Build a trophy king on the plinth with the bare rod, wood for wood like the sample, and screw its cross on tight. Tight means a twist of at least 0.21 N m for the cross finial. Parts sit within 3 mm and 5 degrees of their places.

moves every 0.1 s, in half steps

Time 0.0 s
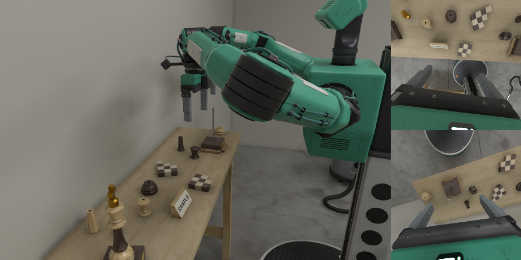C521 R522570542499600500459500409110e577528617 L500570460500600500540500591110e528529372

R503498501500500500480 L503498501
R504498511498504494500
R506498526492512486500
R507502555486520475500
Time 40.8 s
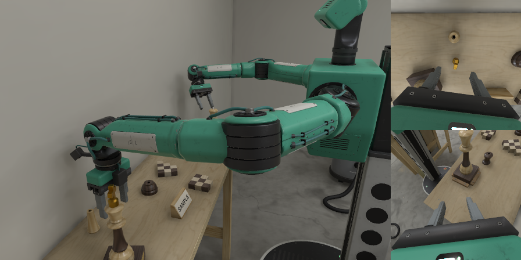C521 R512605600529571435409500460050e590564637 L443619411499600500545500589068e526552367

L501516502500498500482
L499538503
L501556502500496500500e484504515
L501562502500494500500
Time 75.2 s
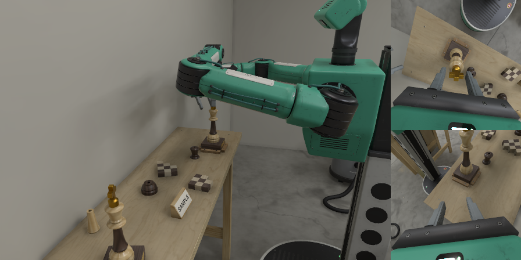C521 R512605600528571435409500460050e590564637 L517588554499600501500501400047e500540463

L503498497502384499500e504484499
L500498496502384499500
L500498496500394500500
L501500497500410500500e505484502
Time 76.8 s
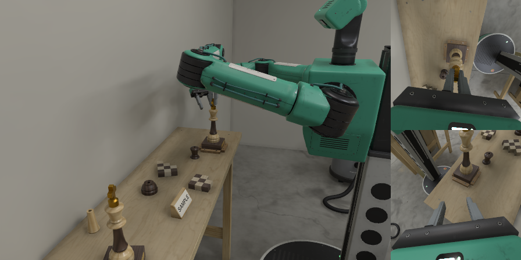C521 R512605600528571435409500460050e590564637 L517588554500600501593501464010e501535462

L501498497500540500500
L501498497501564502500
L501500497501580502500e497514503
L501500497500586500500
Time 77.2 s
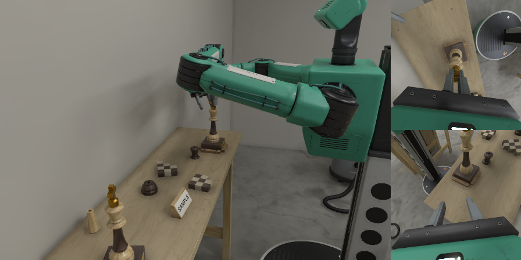C521 R512605600528571435409500460050e590564637 L517588554500600501566501425010e501537462

L503500497500582500500
L503500497501566502500
L503500497501546502500
L501500497500526500500
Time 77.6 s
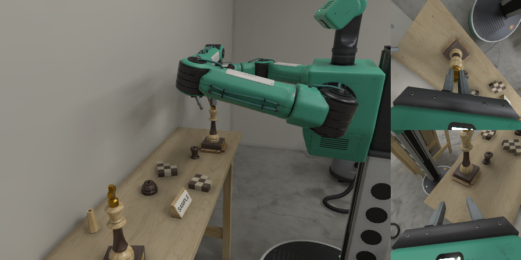C521 R512605600528571435409500460050e590564637 L517588554499600501531501405011e500540462

L501500497500512500500
hold
hold
L501498497500504500535
Le501496502
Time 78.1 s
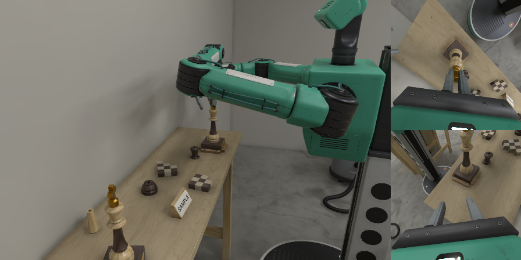C521 R512605600528571435409500460050e590564637 L517588554499600500529501404011e500540462

hold
L503498497
L503496497
L501482497
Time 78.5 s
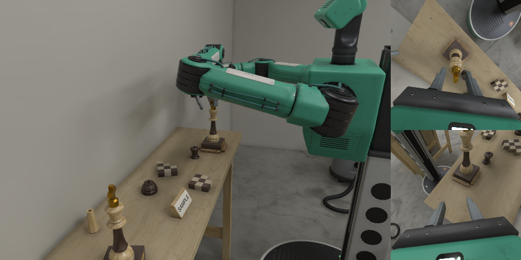C521 R512605600528571435409500460050e590564637 L518588554499600500527500404046e500539462

L502462495
L507436486
L514418475
L524420462e507458475
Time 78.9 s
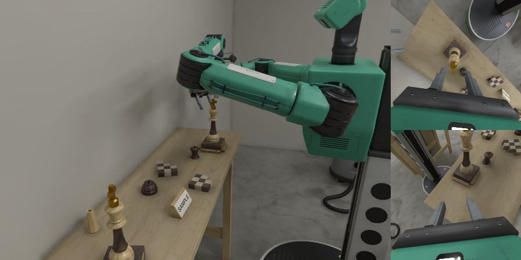C521 R512605600528571435409500460050e590564637 L519576551499600501527501404046e501534461

L531434453
L526454457
L516474470
L509490486
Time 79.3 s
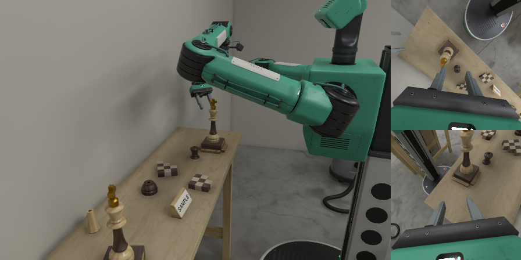C521 R512605600528571435409500460050e590564637 L524566544499600501527501404046e502528455

hold
hold
L501498497
hold
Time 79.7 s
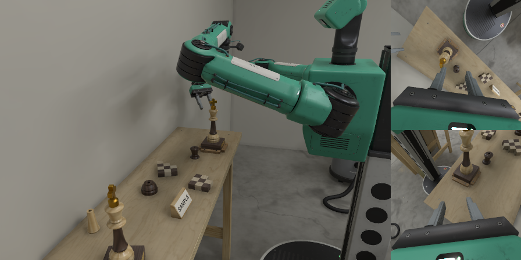C521 R512605600529571435409500460050e590564637 L524565543499600501527501404046e502528455

hold
hold
hold
hold
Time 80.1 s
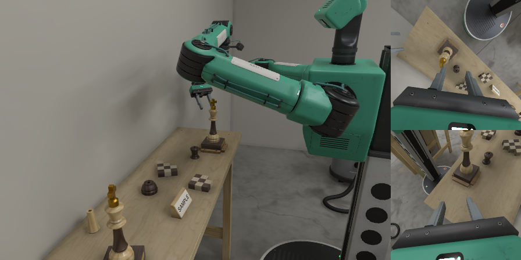C521 R512605600528571435409500460050e590564637 L524565543499600500527501404046e502528455

hold
hold
hold
hold
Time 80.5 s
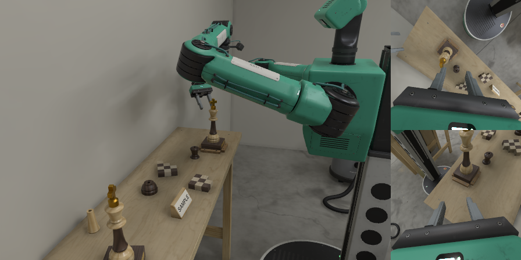C521 R512605600528571435409500460050e590564637 L524565543499600500527501404046e502528455

done
